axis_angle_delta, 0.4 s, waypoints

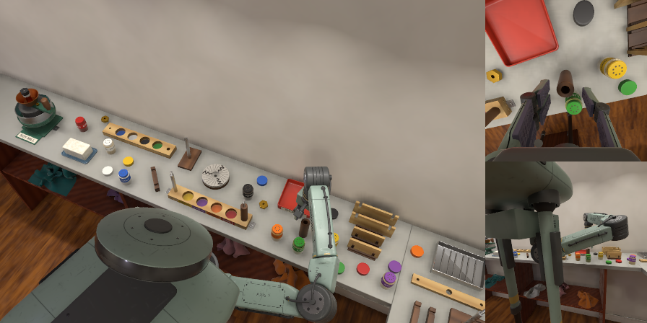R 641 -118 118, 0 0 -100, -2 -100 0, 52. Base. Camera -54 -419 1405, 46 39 -80, 63 -77 -1

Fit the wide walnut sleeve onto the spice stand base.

position: 0.0 0.1 -5.6; rotation: -0.98 -0.18 0.02 0.3
base: 0.0 0.0 0.0
